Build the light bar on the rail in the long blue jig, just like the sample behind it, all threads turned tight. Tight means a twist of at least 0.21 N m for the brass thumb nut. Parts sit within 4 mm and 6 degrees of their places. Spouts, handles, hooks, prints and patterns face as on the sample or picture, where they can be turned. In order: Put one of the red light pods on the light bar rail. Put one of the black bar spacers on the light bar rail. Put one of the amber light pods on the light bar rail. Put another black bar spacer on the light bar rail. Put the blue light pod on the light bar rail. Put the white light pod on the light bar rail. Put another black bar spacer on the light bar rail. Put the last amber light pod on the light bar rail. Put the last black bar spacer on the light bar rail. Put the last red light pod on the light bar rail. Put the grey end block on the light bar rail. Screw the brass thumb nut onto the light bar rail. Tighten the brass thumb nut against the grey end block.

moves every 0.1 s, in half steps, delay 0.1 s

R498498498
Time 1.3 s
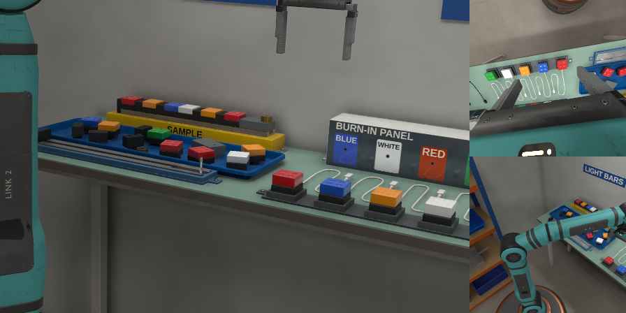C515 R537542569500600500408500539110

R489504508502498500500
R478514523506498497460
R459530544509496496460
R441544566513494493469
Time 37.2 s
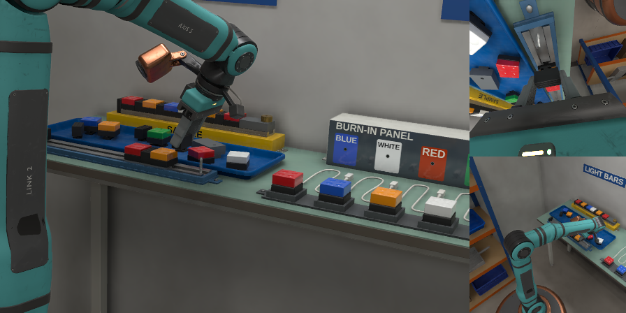C515 R476598623458588520456500410045

R500554502
R500546498
R500534498
R498522498
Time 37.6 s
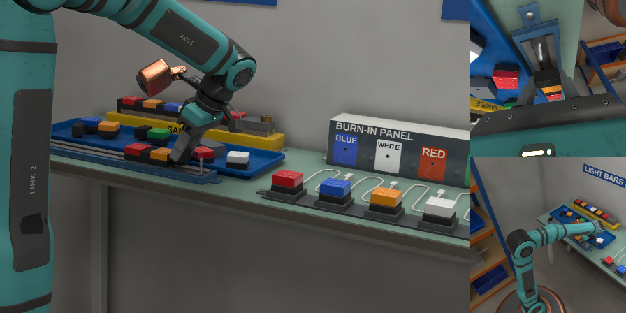C515 R476607623458588520456499410045

R496512501
R489504504
R479500508
R463500517
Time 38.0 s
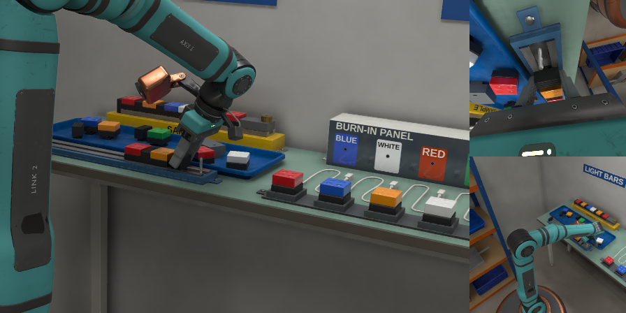C515 R475609624458588520456500410045

R448500524
R444500527
R450500524
R466500515
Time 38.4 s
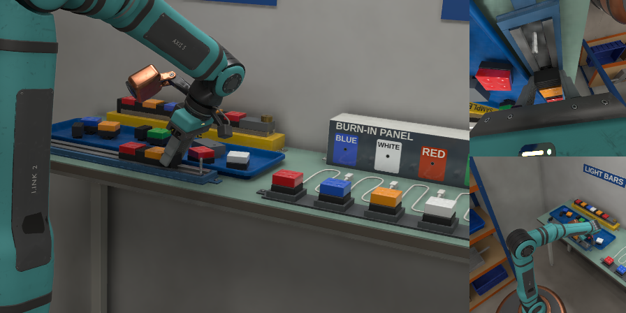C515 R469609627458588520456500410045

R481500508
hold
hold
hold
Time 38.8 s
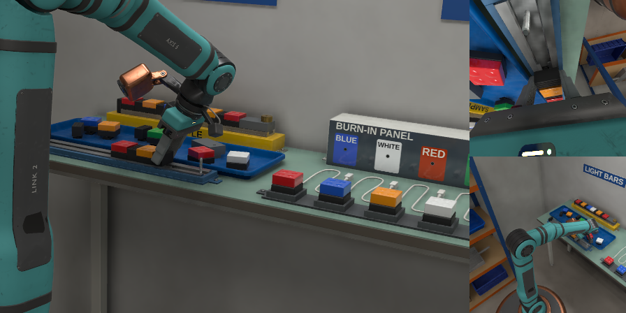C515 R465609629458588521456500410045

hold
hold
R498500498500500500510
R498500498500500500509
hold
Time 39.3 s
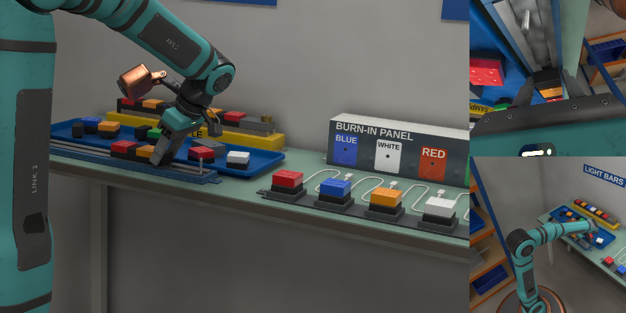C515 R465610629458588520456500410054

hold
R502492498
R505482495
R515466491
R522448488
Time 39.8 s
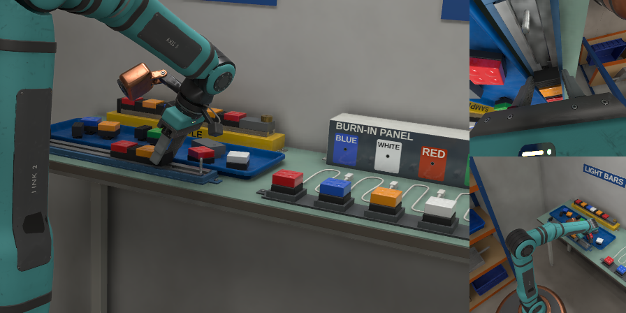C515 R466608628458588520456499410054

R516440497500506500500
R497444515500516500500
R470456546500530500506
R445470575500540500500
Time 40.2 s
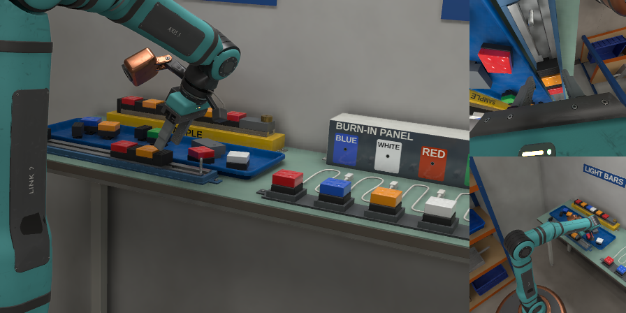C515 R467600629459588522452499412054

R425482600500548500500
R414488614502550500500
R407492621502552500500
R403494624502552500500
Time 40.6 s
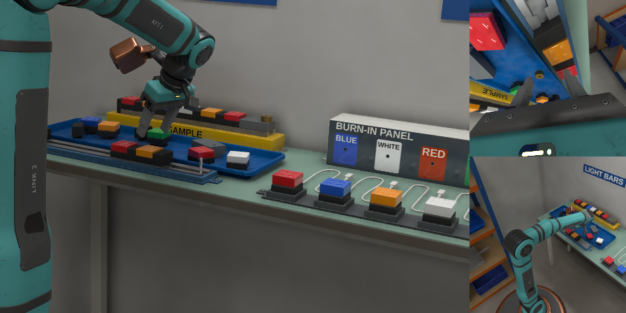C515 R456598644466589531432499427060

R402496626502552502500
R402496626504552501500
R401496624504554501500
R401496624504554499500
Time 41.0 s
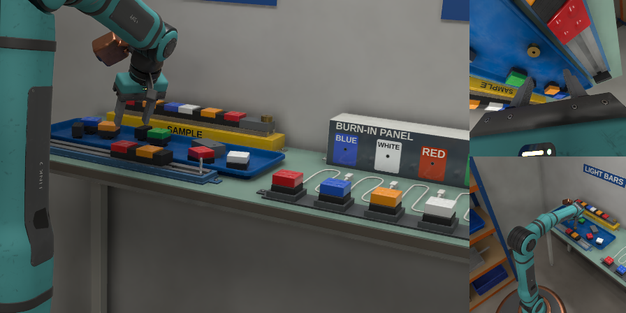C515 R442597663476589539414499449060

R403496624504554499500
R404496626504552499500
R404498626504552501500
R403502624502552502500
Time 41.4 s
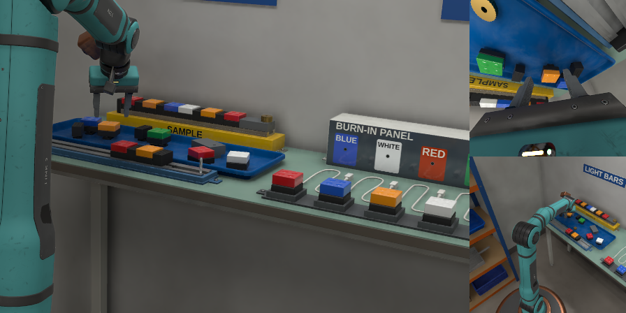C515 R427597682489589545403500476060

R412510614502550502500
R424516596502546500500
R446516569504538499500
R467510541
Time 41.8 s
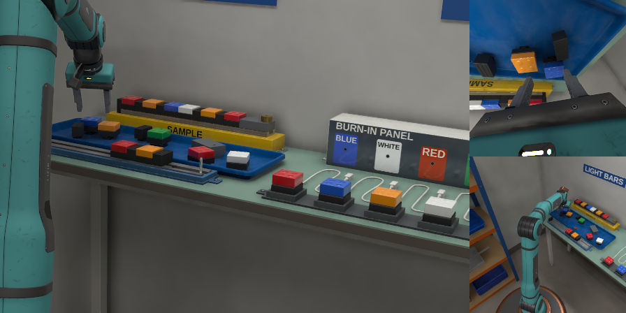C515 R413599700501589546400500502060

hold
hold
R500496500500502500500
hold
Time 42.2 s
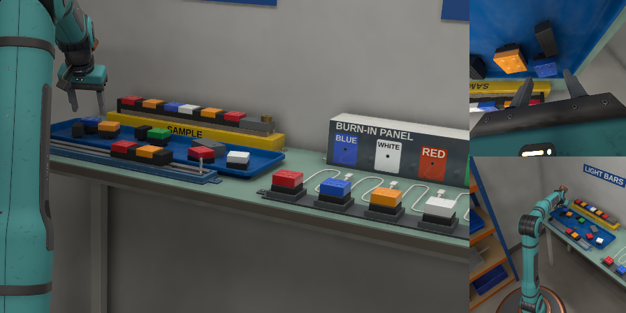C515 R411601704504588547400500509060

hold
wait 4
R503496495
hold
hold
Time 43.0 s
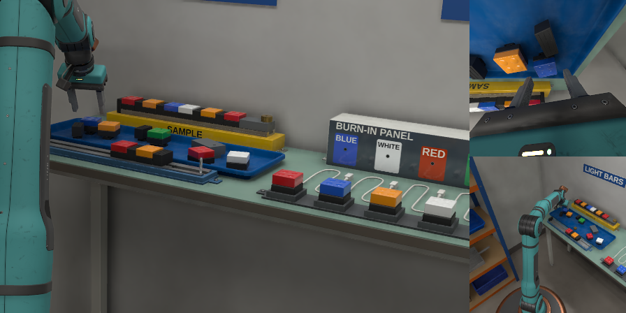C515 R411600704505588546400500510060

hold
hold
R505514505
R507532513
R508546519
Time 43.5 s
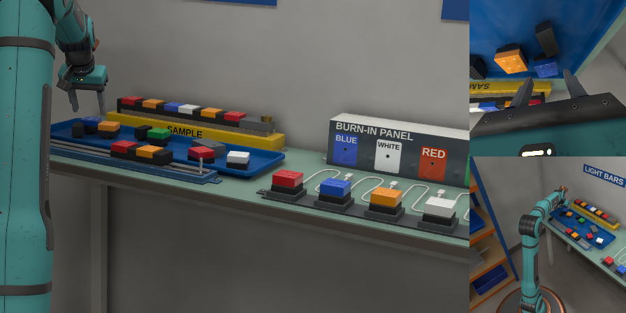C515 R411601703505588547400500510060

R506546521
R503534516
R502518510
hold
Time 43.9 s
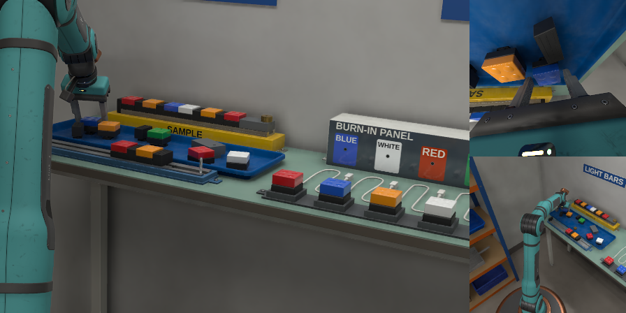C515 R412608707505588546400500510060

R502500500
R502498498500502500460
R502498498500502500460
R500498498500500500460
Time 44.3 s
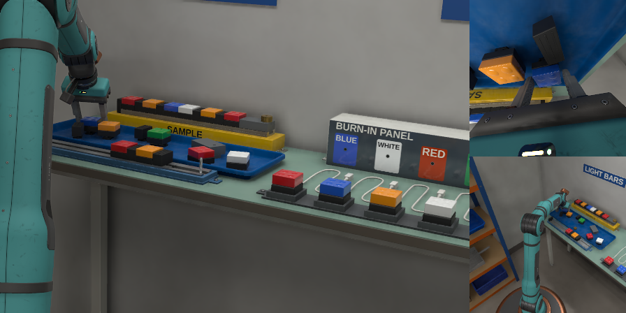C515 R412609707505588546401500510047

R500498498500500500490
R500494498500500502490
R502482498500500502490
R502464498
R502438498
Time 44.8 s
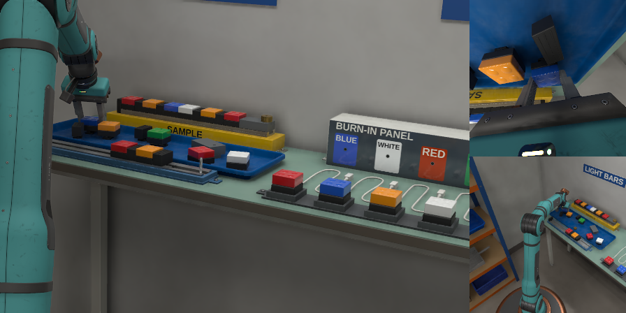C515 R412608708504589546401499510045

R503418495502498500500
R513414481502490500500
R527422462502480500500
R547444436500468500500
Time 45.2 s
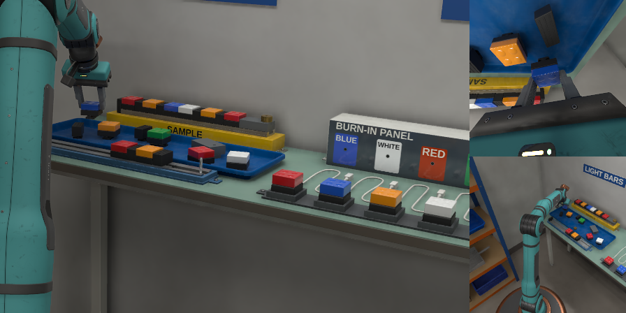C515 R413597706503588547400500508045

R565462412500462500500
R578478396500456500500
R586486384500454500500
R591492379500454500500
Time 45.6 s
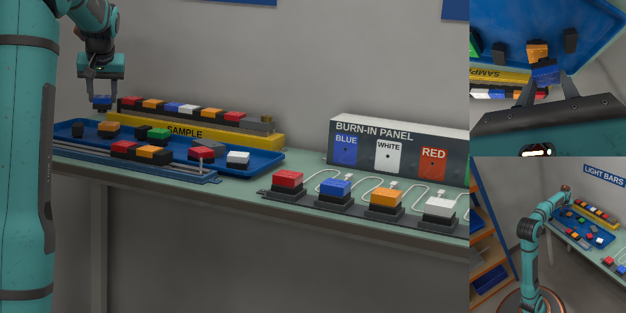C515 R422592694494588547401500487045

R593494377498454500500
R592496375498452500500
R592496375498452500500
R592496375500452500500
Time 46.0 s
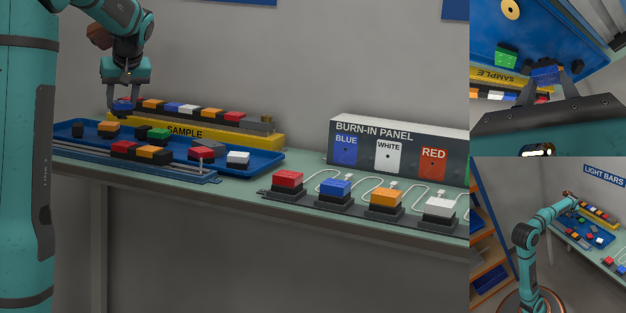C515 R437591675482588544407499463045

R592496375500452500500
R592496375498452498500
R592496373498452498500
R594496372498454498500
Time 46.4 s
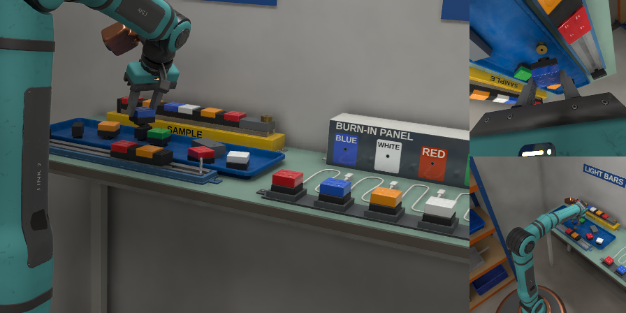C515 R450591658472588539418500443045

R594498372498454500500
R594506372498454500500
R593514377498452498500
R581524389498454498500
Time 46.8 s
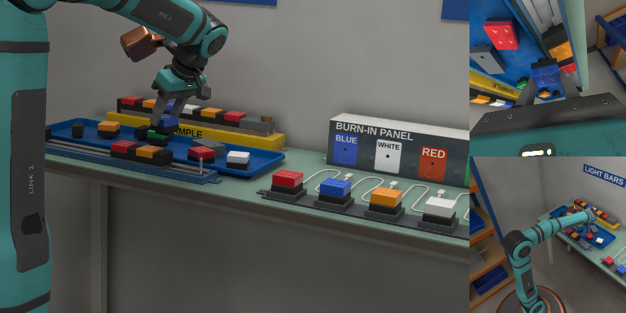C515 R466591637463588530437500422045

R566530408498460498500
R543524439498472498500
hold
R510506486
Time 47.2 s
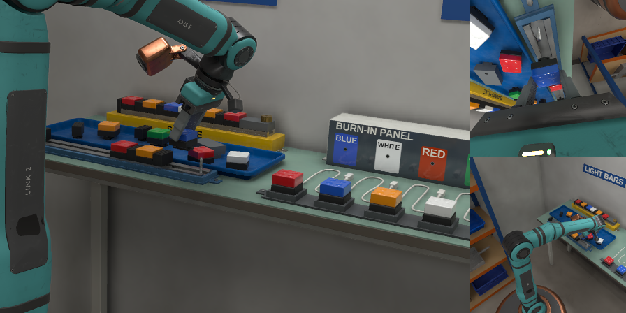C515 R476595624458588522454500411045

hold
R500500498498498500500
R500498498
hold
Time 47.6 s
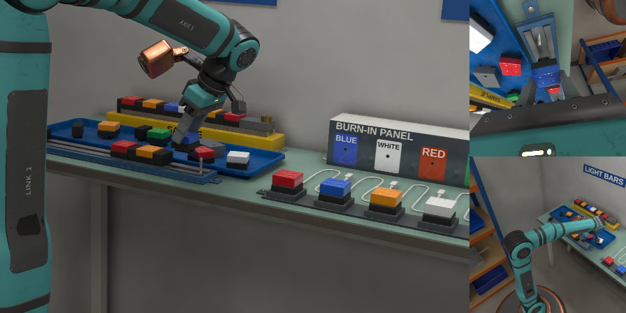C515 R477596623458588521456500410045

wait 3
R498498498
R496498499
hold
hold
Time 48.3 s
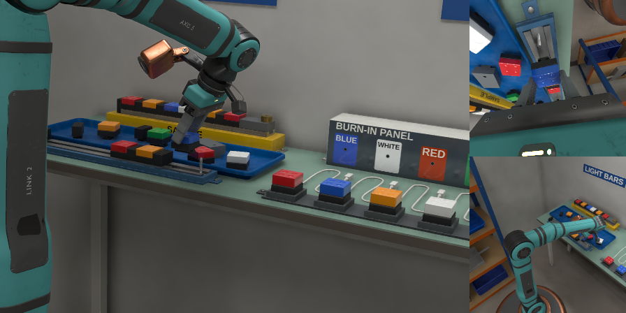C515 R477596623458588520456499410045

hold
hold
R500518500
R500538502
R500552502
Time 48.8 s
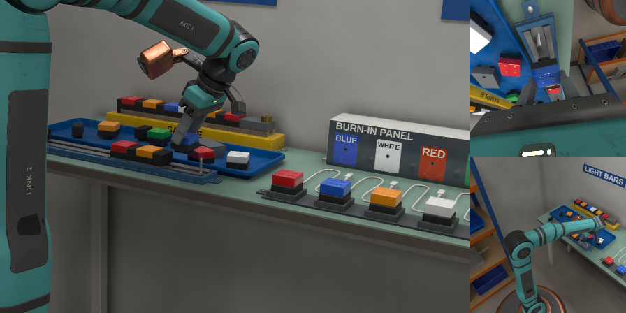C515 R476597623458588520456499410045

R498552500
R498544498
R498534498
R498522498
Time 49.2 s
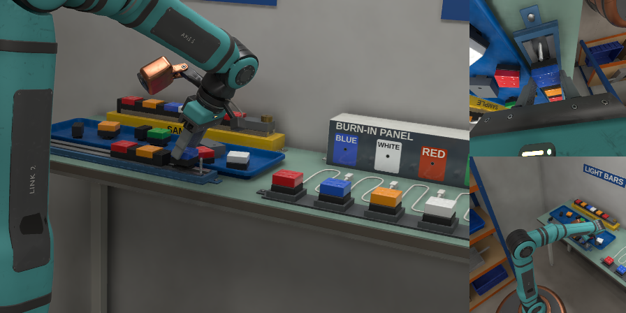C515 R476605623457588520456499410045

R498512500
R490504502
R481500508
R464500515
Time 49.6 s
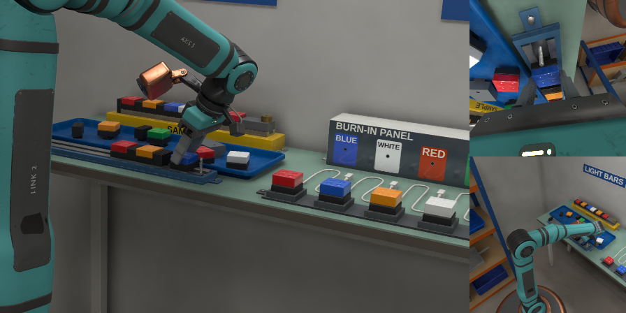C515 R476607623458588520456499410045

R450500524
R440500528
R437500530
R444500527
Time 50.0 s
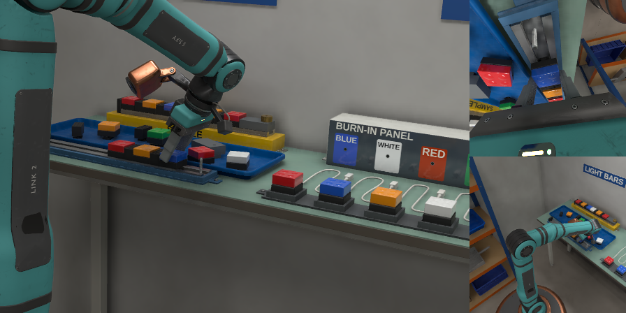C515 R469607627458588520456499410045

R453500521
R468500512
hold
R492500501
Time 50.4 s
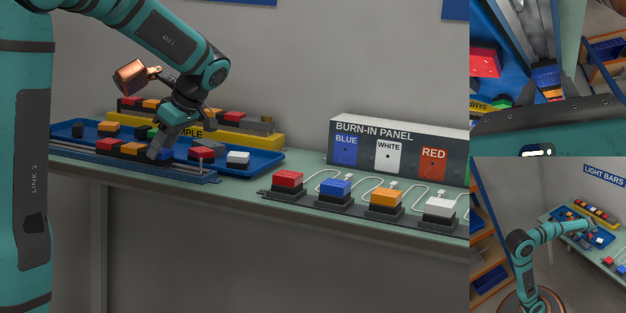C515 R462607630458588520456499410045

hold
hold
R498500500500500500510
R498500498500500500509
R498500498
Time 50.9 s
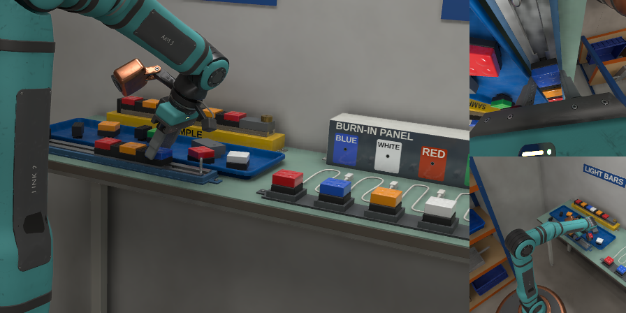C515 R462607630458588520456499410054

hold
R502494498
R511474494
R522450488502502500500
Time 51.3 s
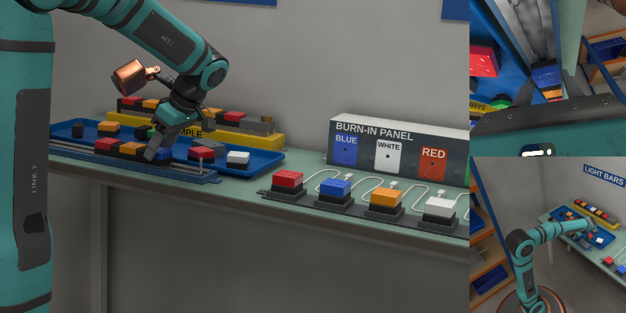C515 R462607630458588520456499410054

R528442489502512500500
R533446494500524500506
R541462500500536500500
R547476503500546500500
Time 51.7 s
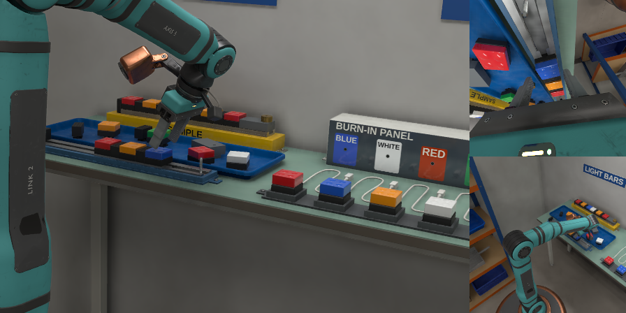C515 R466600629459588523449499414060

R556486504500552500500
R562492503500554500500
R564494504500554498500
R566496504502554498500
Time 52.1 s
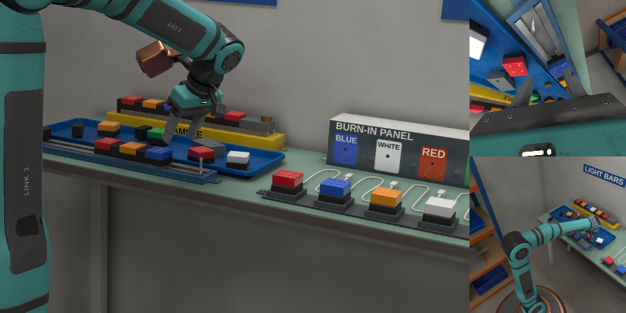C515 R474598630465588532431499428060

R565496502502554498500
R565496502502554498500
R565496502502556500500
R567496502502556500500
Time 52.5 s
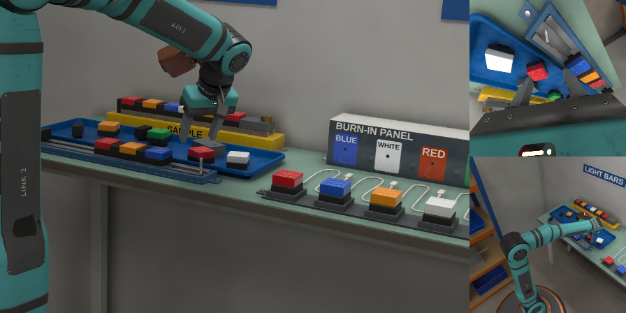C515 R485597631478588541411499454060

R567496502500556500500
R567496502500554498500
R567500502500554498500
R565506500502554498500
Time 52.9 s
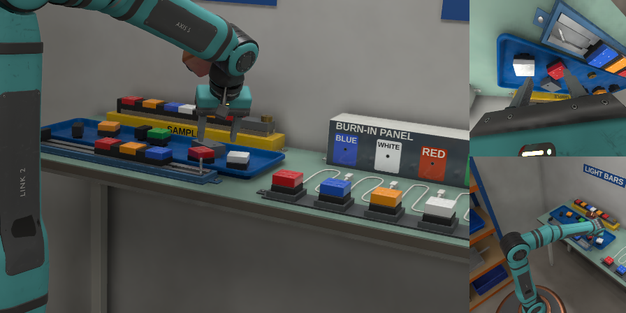C515 R496597631491589546402499483060

R557514499502550498500
R547518499502546498500
R530514498500532498500
hold
